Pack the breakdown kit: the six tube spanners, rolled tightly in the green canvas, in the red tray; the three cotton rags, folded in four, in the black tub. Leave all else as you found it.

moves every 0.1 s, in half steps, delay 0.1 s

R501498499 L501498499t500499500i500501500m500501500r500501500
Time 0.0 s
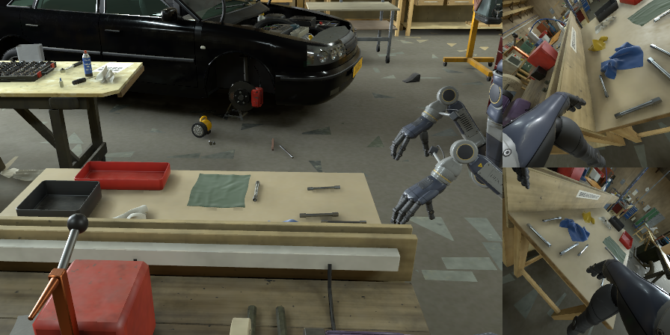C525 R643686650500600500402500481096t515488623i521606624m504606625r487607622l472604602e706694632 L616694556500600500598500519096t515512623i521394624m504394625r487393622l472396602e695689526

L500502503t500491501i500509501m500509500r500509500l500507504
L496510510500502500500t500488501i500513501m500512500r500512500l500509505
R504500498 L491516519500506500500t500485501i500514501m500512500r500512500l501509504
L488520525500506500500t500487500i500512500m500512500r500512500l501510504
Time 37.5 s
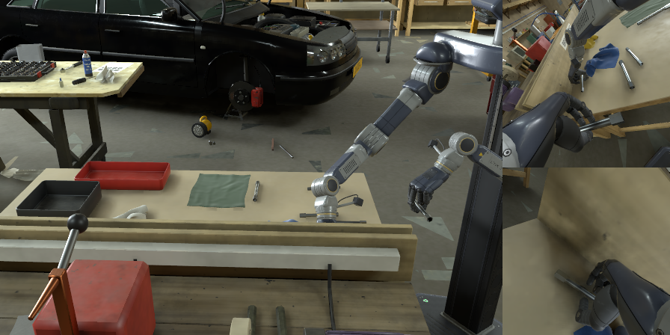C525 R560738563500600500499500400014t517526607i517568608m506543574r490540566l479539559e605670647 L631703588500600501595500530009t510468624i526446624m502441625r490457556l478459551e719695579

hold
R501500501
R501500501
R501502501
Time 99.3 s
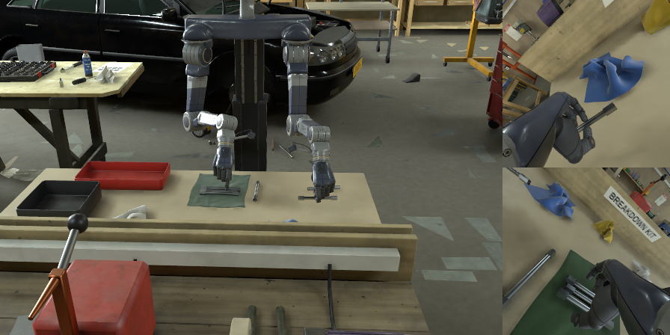C525 R477727682500600500493500400044t516506623i515585622m506543574r490540566l478539559e437695773 L558723636500600500497500600002t518466606i518442608m506455563r490458556l478458551e550688737

R513492501500472500500t500510484i501490486
R514492499500466500500t500510488i501491494
R517492499500464500500t501510494i501491499
R518492501500464500500t501509498i501495500e484498485
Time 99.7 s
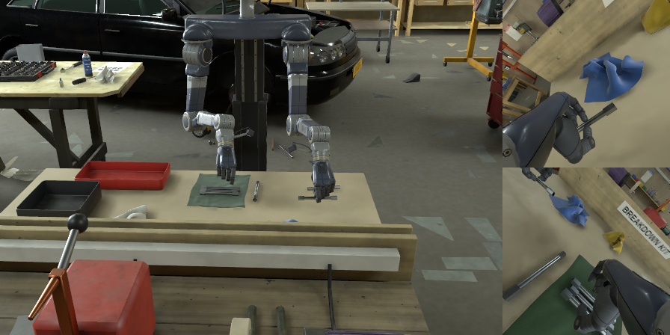C525 R480726681500600500517500401023t516520607i517571608m506543574r490540566l478539559e436695772 L558723636500600500497500600002t518466606i518442608m506455563r490458556l478458551e550688737

R517494502500464500500t500503499i500497500e481496482
R516494501500464500500i500499500
R518494501500462497500t500499500
R518496501500462497500t500499500i500499500 Lt501495498r500499500
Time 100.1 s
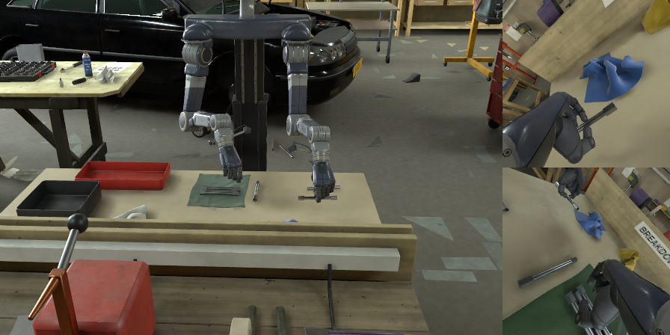C525 R484724681500600500544500410018t516523606i517568608m506543574r490540566l478539559e432694768 L558723636500600500497500600002t518466606i518442608m506455563r490458556l478458551e550688737

R520498502500464500500t500501500i500497499m500500498r500500498l501500499
R524498500500464500500t501503500i500499500m499500500r500499500l501500500
R524498500500464500500t500502500i500499500m500500499r500500499
R523498499500464500500t501502500i500501500m500500501r500500501l500500501
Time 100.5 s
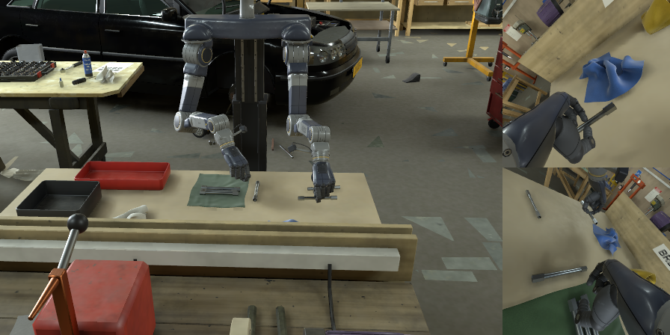C525 R489724681499600500567501426015t517525606i517567607m506543574r490540566l479539559e427692760 L558723636500600500497500600002t518467606i518442608m506455563r490457556l478458551e550688737

R524500500501464499500t500501500i500501500
R524502500500464497500
R525502499499464499500
R526502502500464500500
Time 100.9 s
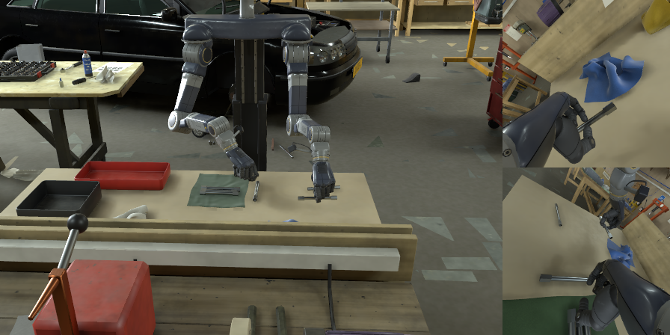C525 R495725680500600500585500447014t517526606i517568607m506543574r490540566l479539560e424688751 L558723636500600500497500600002t518467606i518442608m506455563r490457556l478458551e550688737

R524502500500464500500e488476448
R524502500500464500500e492474449
R521502501501464499500e498476455
R518504501501466499500e504478460
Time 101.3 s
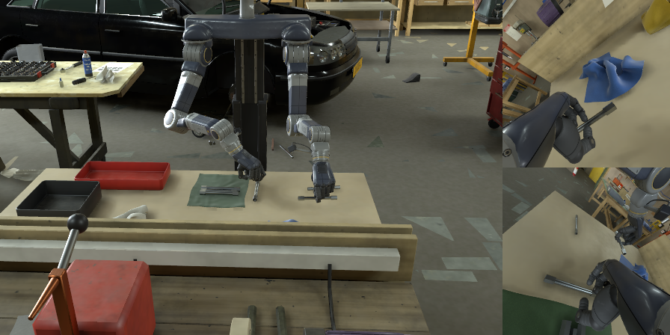C525 R500725680499600501596501472014t517526606i517568607m506543574r490540566l479539560e422683740 L558723636500600500497500600002t518467606i518442608m506455563r490457556l478458551e550688737

R516514501499472499500e507484469
R514522502499478499500
R509524502500486500500
R501518501500492500500
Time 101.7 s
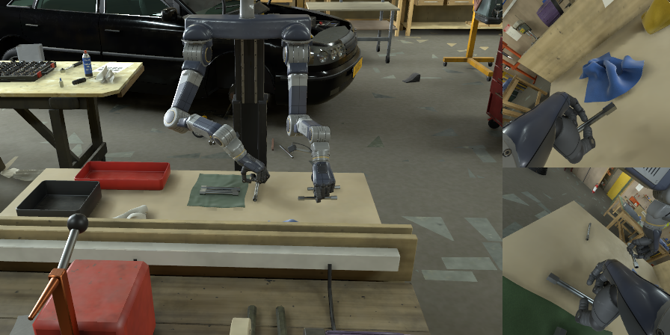C525 R503730680499600500599501490014t517526606i517568607m506543574r490540566l479539560e424680735 L558723636500600500497500600002t518467606i518442608m506455563r490457556l478458551e550688737

R499510501
hold
hold
hold
R500504503
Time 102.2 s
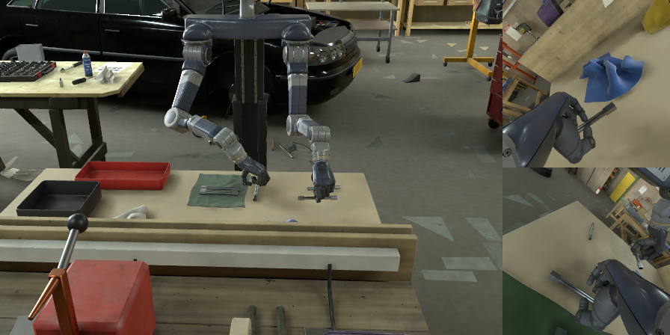C525 R503731680500600500600500491014t517526606i517568607m506543574r490540566l479539560e424680735 L558723636500600500497500600002t518467606i518442608m506455563r490457556l478458551e550688737

R502508504
R500512506
R500516506
R499516504
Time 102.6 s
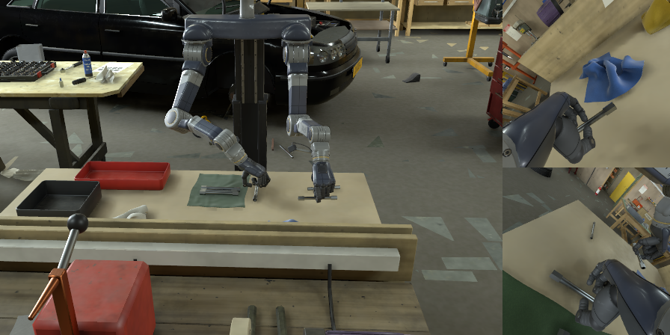C525 R503734680500600500600500491014t517526606i517568607m506543574r490540566l479539560e425681736 L558723636500600500497500600002t518467606i518442608m506455563r490457556l478458551e550688737

R500516506499498499500
R502514504
R502514504
R499510504
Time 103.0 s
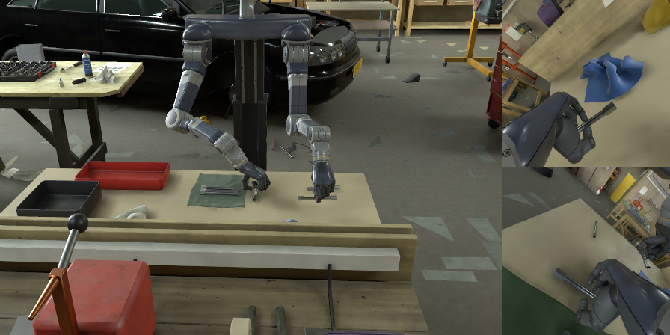C525 R504738681500600500600500491014t517526606i517568607m506543574r490540566l479539560e426682737 L558723636500600500497500600002t518467606i518442608m506455563r490457556l478458551e550688737

R499506504
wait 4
R499500501
hold
R500500503
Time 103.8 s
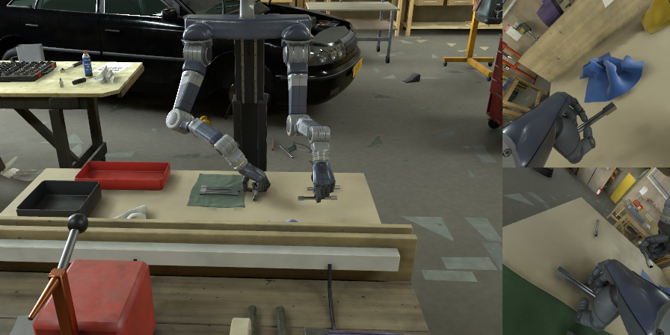C525 R504739681500600500600500491014t517526606i517568607m506543574r490540566l479539560e426682737 L558723636500600500497500600002t518467606i518442608m506455563r490457556l478458551e550688737

R500502503
hold
R499502501
R499502501
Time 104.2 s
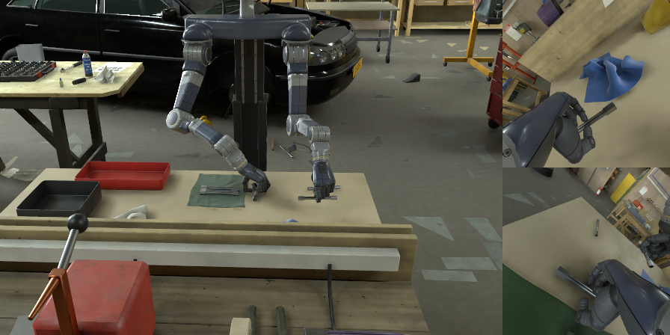C525 R504739681500600500600500491014t517526606i517568607m506543574r490540566l479539560e426682737 L558723636500600500497500600002t518467606i518442608m506455563r490457556l478458551e550688737

hold
R499502501
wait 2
Rt500505500i500496501
hold
Ri500496501
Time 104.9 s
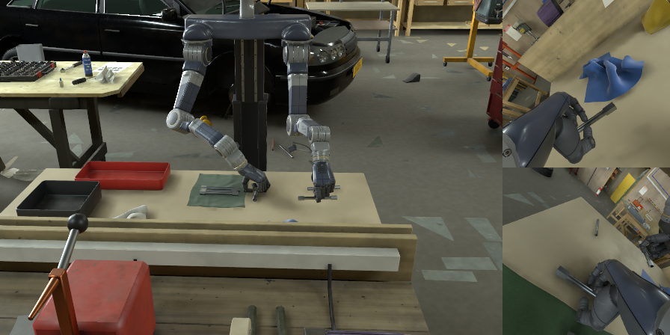C525 R504739681500600500600500491010t517529606i518565607m506543574r490540566l479539560e426682737 L558723636500600500497500600002t518467606i518442608m506455563r490457556l478458551e550688737

Ri500496500
Rt500501500i500496500
Rt500502500i500496500
Rt500499500i500499500
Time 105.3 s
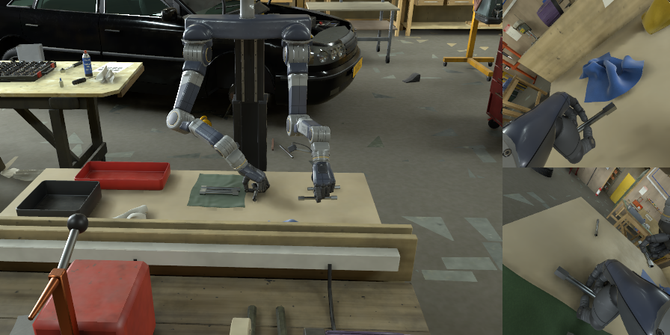C525 R504739681501600500600499491006t517531606i518562607m506543574r490540566l479539560e426682737 L558723636500600500497500600002t518467606i518442608m506455563r490457556l478458551e550688737

Rt501502499i501498499m500500498r500500498l500500499
Rt501504498i501495498m500500497r500500497l500500497
Rt501505498m500500497r500500497l501500497
R499500504t501506498i501493498m500500497r500500497
Rm500500497r500500497l501501498
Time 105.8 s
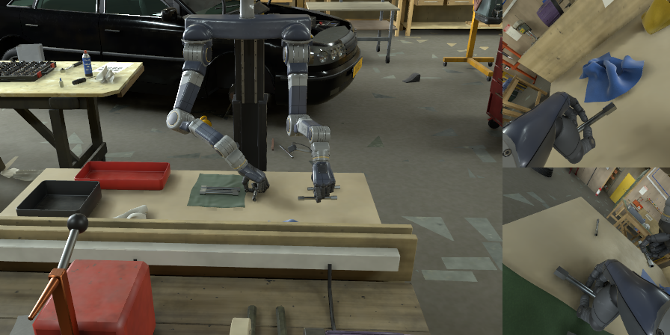C525 R504739681500600500600500491005t518532606i518561607m506543571r490540563l479539557e426682737 L558723636500600500497500600002t518467606i518442608m506455563r490457556l478458551e550688737

Rt501507497m500500497r500500497l500500498
Rt500507497m500500497r500500497l500500498
Rm500500497r500500497l500500498
R500494503
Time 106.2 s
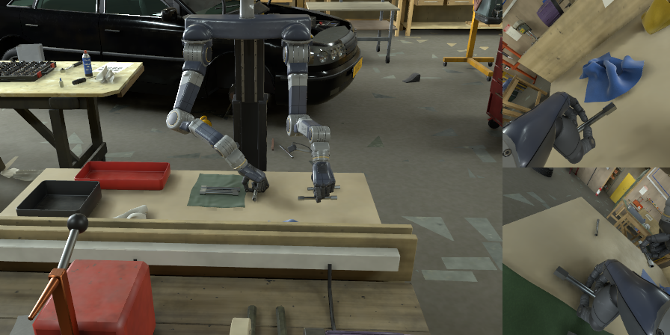C525 R504739681500600500600500491004t518533606i519560607m506544567r490540560l479540554e426682737 L558723636500600500497500600002t518467606i518442608m506455563r490457556l478458551e550688737

R499482501m500500497r500501498l500501498
R497468500500502500500
R496456499500504500500
R492452500500508500500m500501499r499501499l500501499
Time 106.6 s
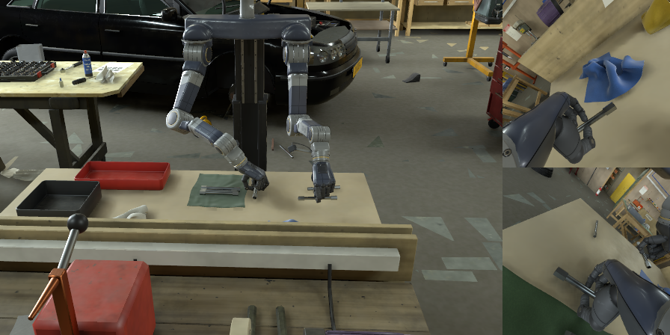C525 R503735681500600500600500490004t517533606i519560607m506544564r490541557l479541552e425682737 L558723636500600500497500600002t518467606i518442608m506455563r490457556l478458551e550688737

R489452500500512500500
R484458499500516500500
R480466501500518500500r500501499
R477476501500524500500
